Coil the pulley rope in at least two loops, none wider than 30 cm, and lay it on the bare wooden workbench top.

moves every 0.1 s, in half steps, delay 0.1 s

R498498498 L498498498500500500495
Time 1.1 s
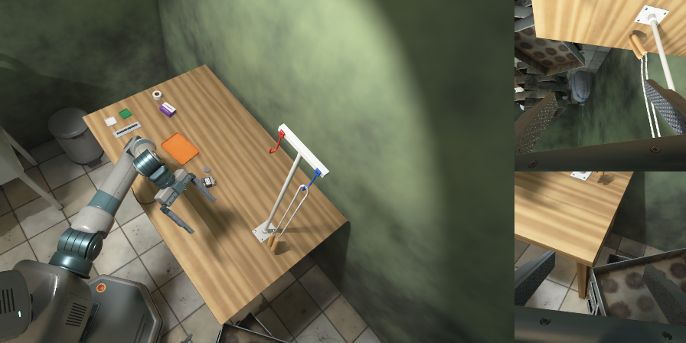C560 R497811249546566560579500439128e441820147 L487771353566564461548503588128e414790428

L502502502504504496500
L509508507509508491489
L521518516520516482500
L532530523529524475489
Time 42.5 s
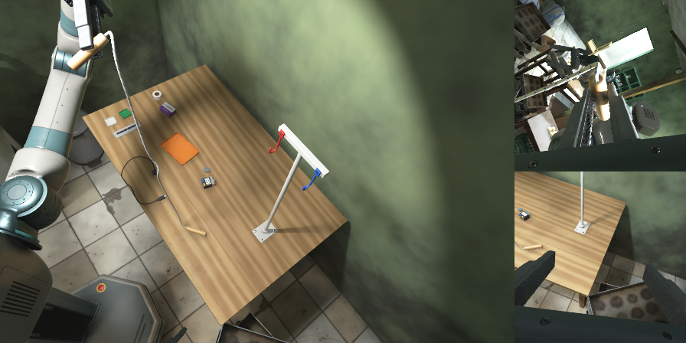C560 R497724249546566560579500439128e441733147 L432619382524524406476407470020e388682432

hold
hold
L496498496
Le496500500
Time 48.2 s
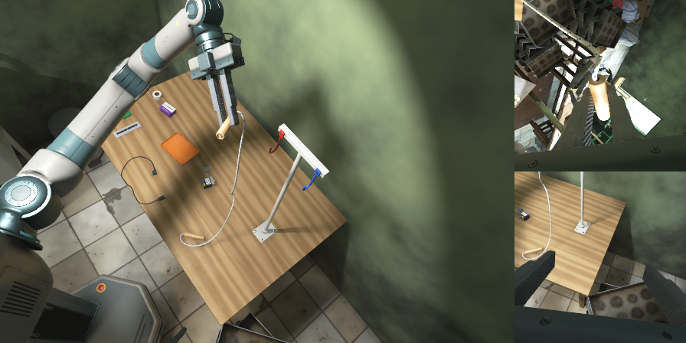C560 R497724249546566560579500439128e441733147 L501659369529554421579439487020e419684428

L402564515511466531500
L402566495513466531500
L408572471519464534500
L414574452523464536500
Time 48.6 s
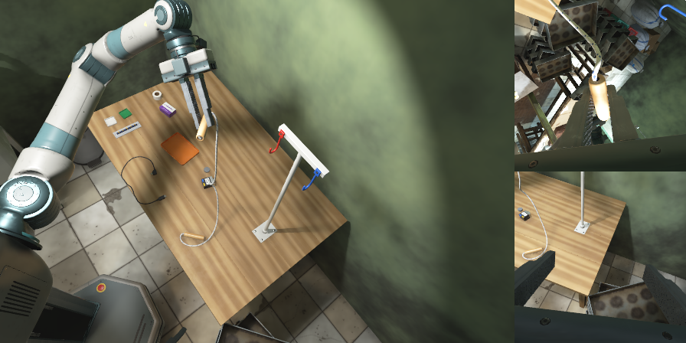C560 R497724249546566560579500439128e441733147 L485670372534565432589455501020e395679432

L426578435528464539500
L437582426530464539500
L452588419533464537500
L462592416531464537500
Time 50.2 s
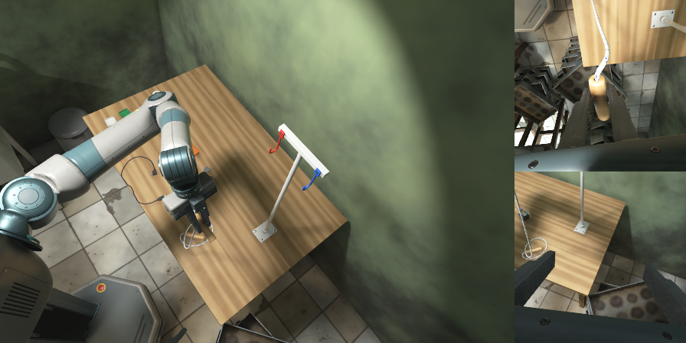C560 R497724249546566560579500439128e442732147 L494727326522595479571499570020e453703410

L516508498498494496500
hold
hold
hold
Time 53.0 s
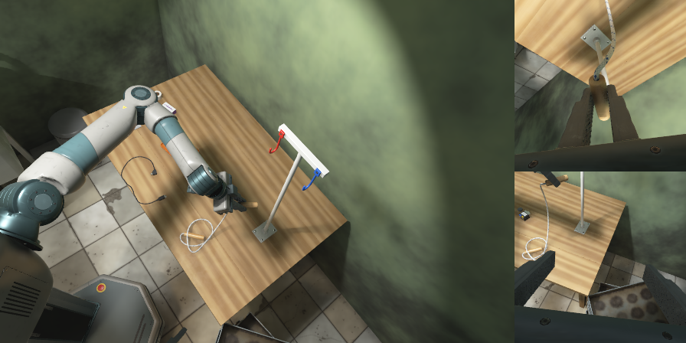C560 R497724249546566560579500439128e441732147 L520771367552585512486495599020e429708423

L422588577491448511500
L409584568490450517500
L396576556490452519500
L385570543490454521500
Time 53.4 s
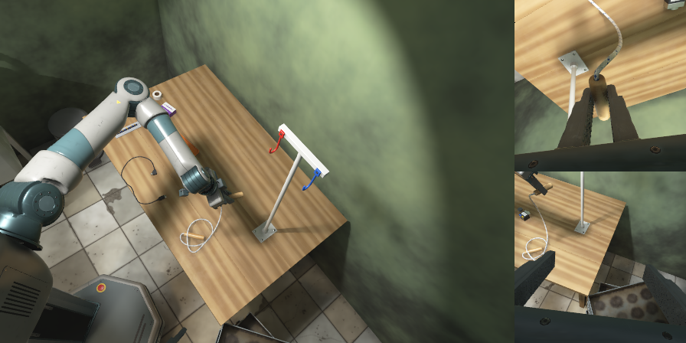C560 R497724249546566560579500439128e441733147 L506786379540589520458499591020e423704426

L379568523490454521500
L379564502492454519500
L384564477492454515500
L390564457495452514500e515552485
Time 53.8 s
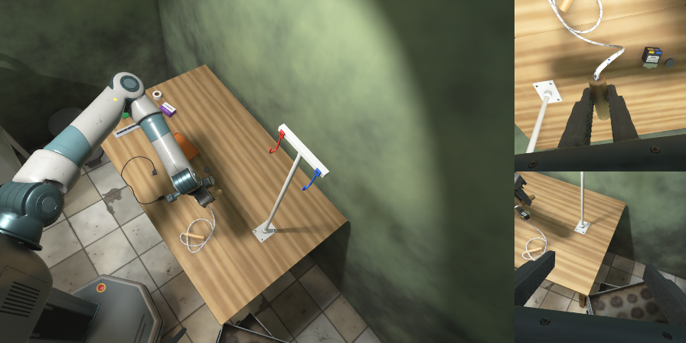C560 R497724249546566560579500439128e441733147 L486798381524594524435498576020e420703427

L406562437497452512500
L423560422501452510500
L445560408501454508500
L465560402504454504500
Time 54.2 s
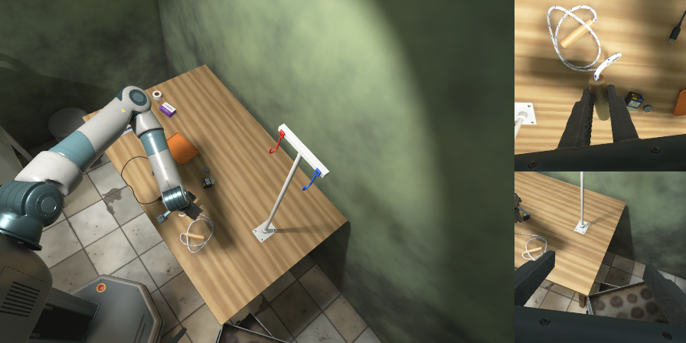C560 R497724249546566560579500439128e441732147 L474808371513596527418495558020e423713424

L491558403504454502500
L513556407506454501500
L532554419506456501500
L547554430506458499500
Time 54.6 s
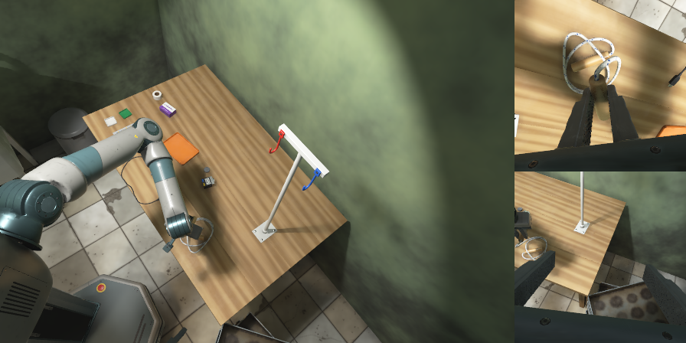C560 R497724249546566560579500439128e441732147 L474819354502595532405492530020e434742407

L559552447506462499500
L568552462506464497500
L572552481504466496500
L573550497504466496500
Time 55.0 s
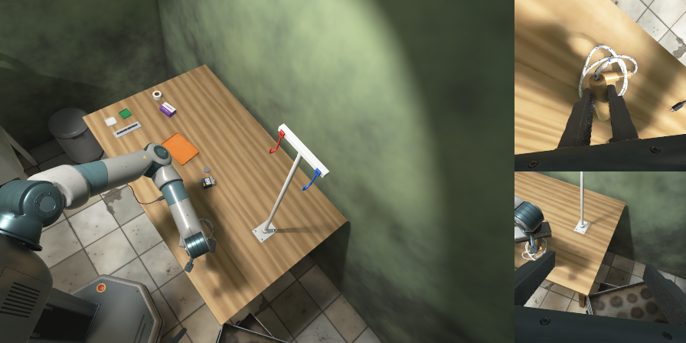C560 R497724249546566560579500439128e441732147 L485829346494594535401491508020e441754393

L569550515503468494500e530518457
L564548526503468494500
L554548539503470494500
L548544549503470492500
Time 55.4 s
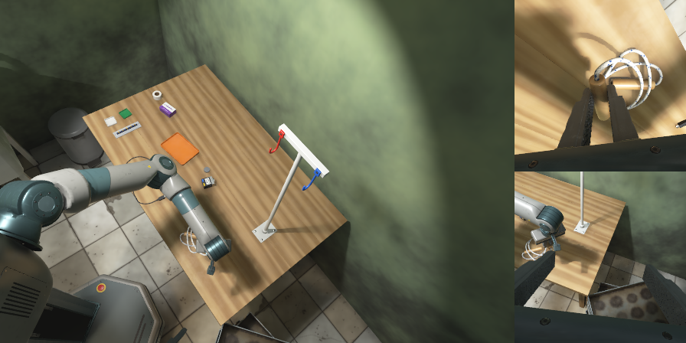C560 R497724249546566560579500439128e441732147 L496838350489593535401493488020e445757386

L537544556503472492500
L526544561505472492500
L516544564505472490500
L508540563505474490500
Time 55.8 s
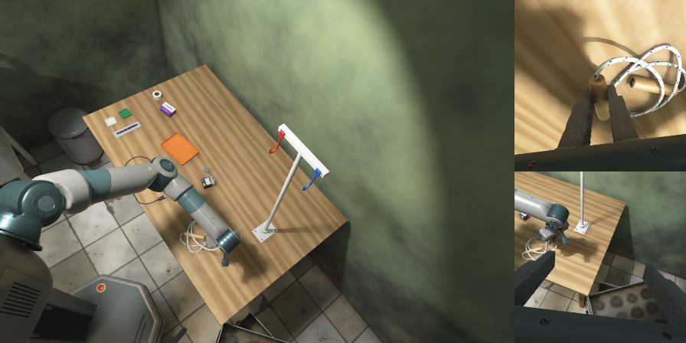C560 R497724249546566560579500439128e441732147 L502846360486593535404497471020e445758385

L502526544
L500512524500492496500
hold
hold
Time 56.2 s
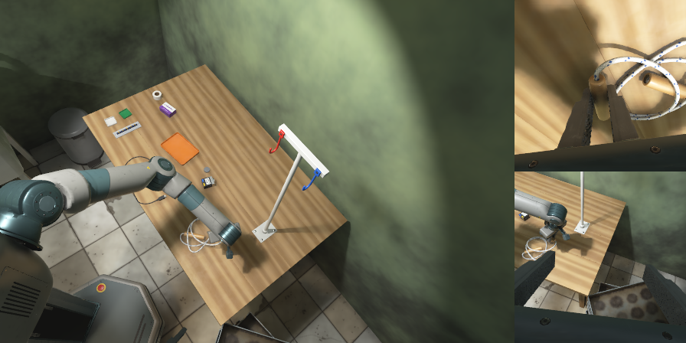C560 R497724249546566560579500439128e441732147 L502850366487593534407500464020e443758386

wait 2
L500500498
L502506500
L504508500
L504510500
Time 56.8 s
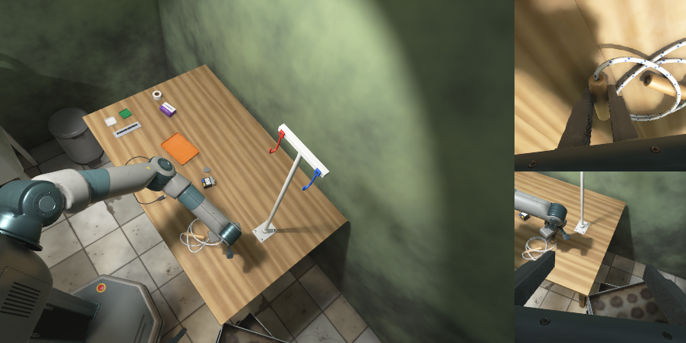C560 R497724249546566560579500439128e441732147 L503851366486593534407500464020e444759385

L504510500
L502510500
L500510502
L498512500
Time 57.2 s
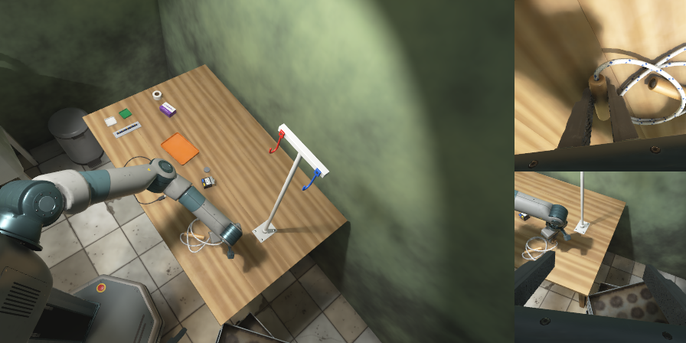C560 R497724249546566560579500439128e441732147 L503853366486593534407500464020e444759384

L498512498
L498496500
L498496498
hold
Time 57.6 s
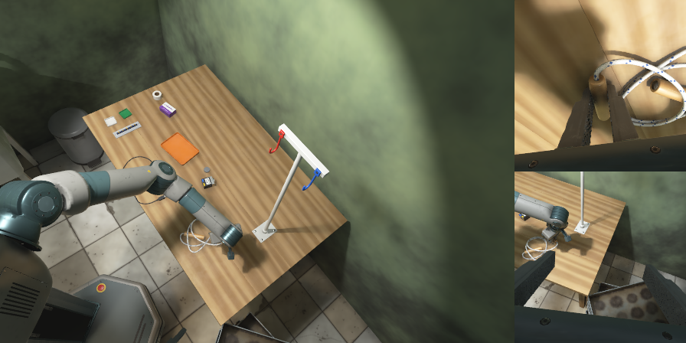C560 R497724248546566560579500439128e441732147 L504853366486593535407500464020e444760384

hold
hold
hold
L496498500500500500513
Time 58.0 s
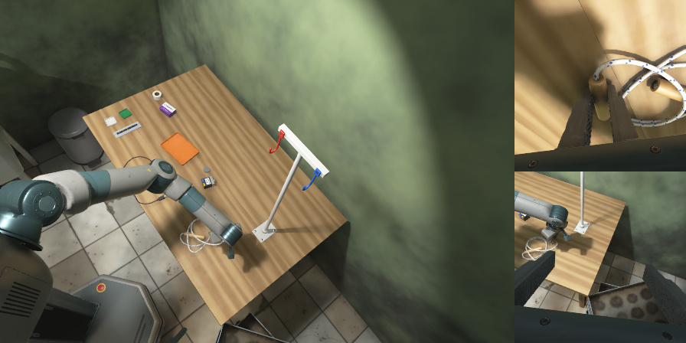C560 R497724249546566560579500439128e441732147 L504853366487593534407500464020e444760384

hold
L498498500
hold
L498494498
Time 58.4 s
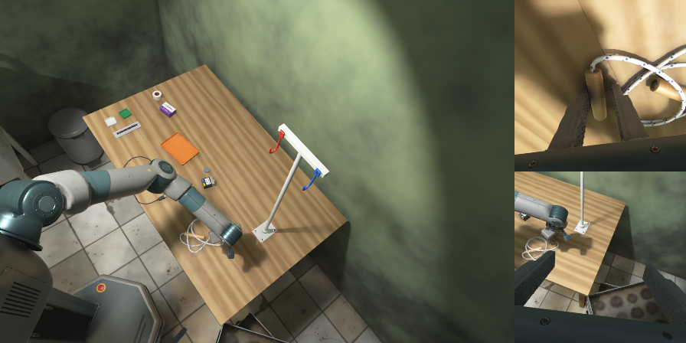C560 R497724249546566560579500439128e441732147 L504853367486593534407500464033e444760384

L501480492
L504460484
L508434475
L511410467502500500518
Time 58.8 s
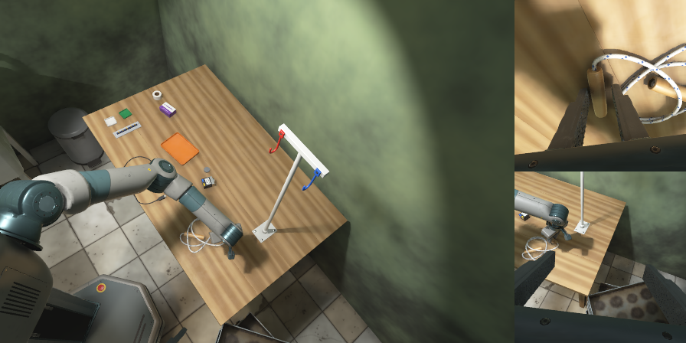C560 R497724249546566560579500439128e441732147 L504848364487593534407500464033e445758385

L514394461
L512388459500500500526
L512386457
L512386457
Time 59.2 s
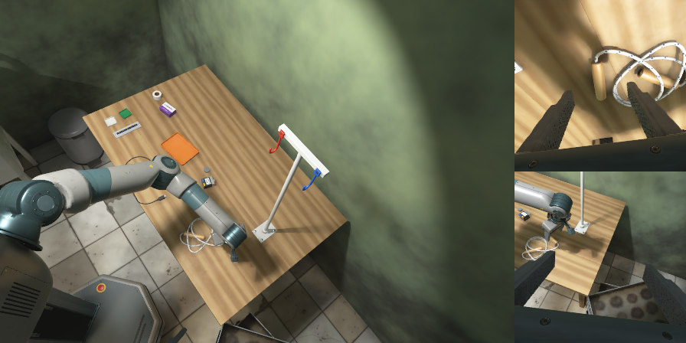C560 R497724249546566560579500439128e441732147 L507830358487593534407501464077e449754386

L509414467
L504452482
hold
hold
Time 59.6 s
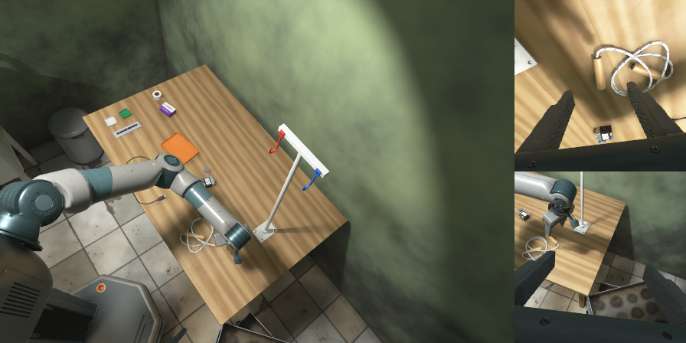C560 R497724249546566560579500439128e441732147 L508820354487593534407500464077e452751386

hold
hold
hold
hold
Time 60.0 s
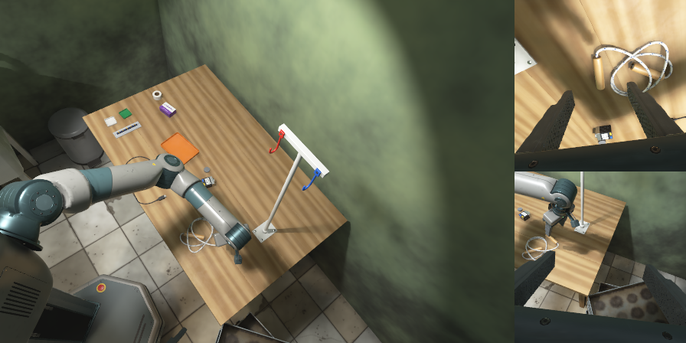C560 R497724249546566560579500439128e441732147 L508820354487593534407500464077e452751385

hold
hold
hold
hold
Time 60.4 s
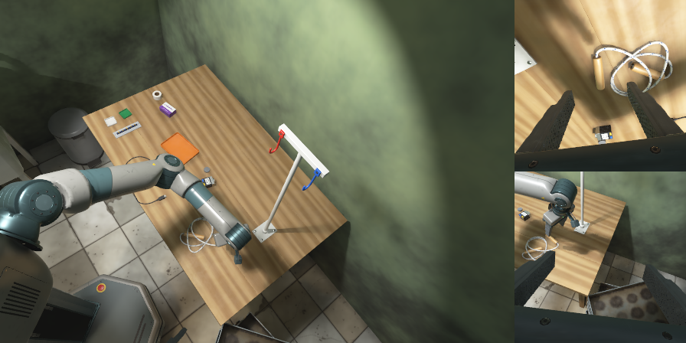C560 R497724249546566560579500439128e441732147 L508820354487593534407500464077e452751385

done
